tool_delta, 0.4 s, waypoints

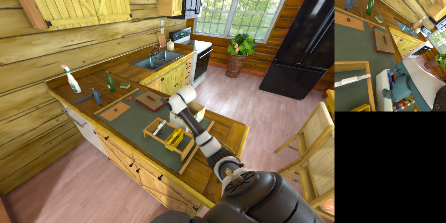R 45 517 590, -1 100 0, -23 0 97, 29, tips 15 17 124, 15 77 125, 6 44 74, -10 40 66, -21 39 59. Base. Head -36 40. Camera 1518, 0 65 76, 100 0 0

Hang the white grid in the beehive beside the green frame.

R563476500500499557501t500499500i500501500m500500500l500500500 B500500500 E500500
